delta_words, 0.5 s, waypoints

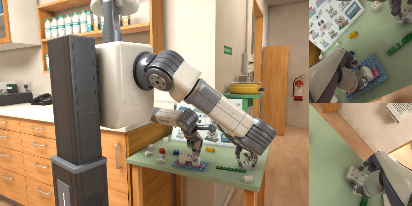R 410 428 994, 1 100 0, 96 -1 -27, 26, tips 15 18 124, 15 75 125, 6 44 74, -10 40 66, -21 39 60. L 183 397 1012, -5 100 2, -47 -1 -88, 14, tips 15 -27 124, 15 -67 125, 7 -45 63, -10 -43 56, -22 -42 50. Base. Camera 447, 0 14 99, 100 3 0

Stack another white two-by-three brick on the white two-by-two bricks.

R down 1 ccw 1 close 10t500506500i500491500m500500499r500501499l500501499 L left 2 up 36 away 3 tipaway 0 open 18t500512500i500488500m499501508r500503505l500502505 B500500500
